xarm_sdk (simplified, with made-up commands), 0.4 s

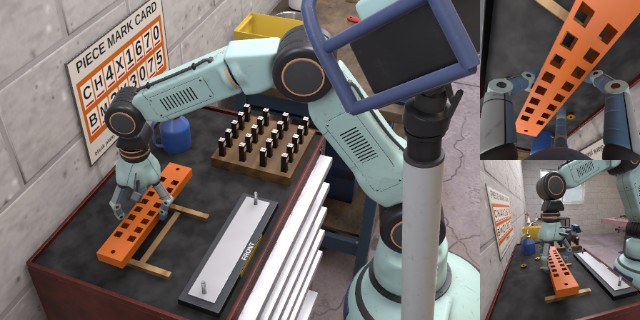R 505 123 79, 1 0 -100, 100 0 1, 71, tips 0 -44 148, 36 24 148, -36 24 147. Base. Camera -55 838 933, 32 -70 -64, -92 -40 -2
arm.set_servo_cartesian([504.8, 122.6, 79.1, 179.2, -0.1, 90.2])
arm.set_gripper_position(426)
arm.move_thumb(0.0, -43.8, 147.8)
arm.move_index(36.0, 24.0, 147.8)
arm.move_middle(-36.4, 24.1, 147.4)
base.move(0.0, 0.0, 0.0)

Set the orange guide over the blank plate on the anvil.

arm.set_servo_cartesian([414.0, 113.4, 90.4, 179.7, -0.7, 90.2])
arm.set_gripper_position(339)
arm.move_thumb(0.0, -18.0, 140.8)
arm.move_index(27.1, 5.9, 144.5)
arm.move_middle(-27.3, 6.1, 144.1)
